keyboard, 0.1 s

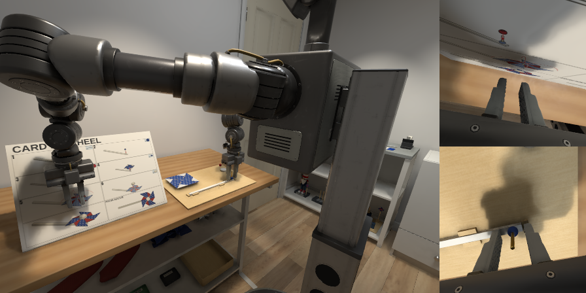R 81 423 920, 0 100 0, 76 0 64, 34. L -415 353 536, 0 100 0, 76 0 65, 20. Base. Camera 458, 1 29 96, 100 -5 0

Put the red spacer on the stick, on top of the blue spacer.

R> d1 r17 w1
